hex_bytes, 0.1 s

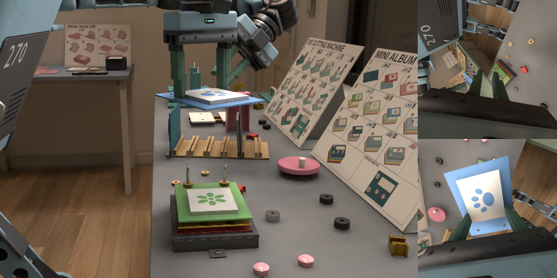R -12 120 727, 1 100 0, -82 0 -57, 73. L 28 124 905, -61 63 -48, 67 73 10, 22. Base. Camera 348, 0 27 96, 100 0 0

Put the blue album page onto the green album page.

83F7FA8937FA7FA8AD6DD8A681C8577148AA8BECD4800800800
